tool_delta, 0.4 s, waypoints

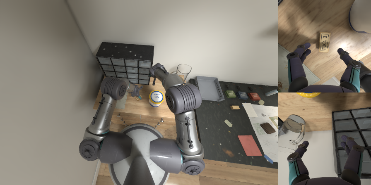R 112 522 406, 14 87 48, -98 6 17, 65, tips 0 -38 96, 8 38 97, -8 38 97. L -6 695 338, 20 97 16, 63 0 -77, 54, tips 0 32 96, 8 -33 97, -8 -33 97. Camera 1559, 0 88 47, 100 0 0

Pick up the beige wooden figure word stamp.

R500500500500500500501t500500500i500500501m500500501 L498500544500500500490t500497500i500507500m500507500
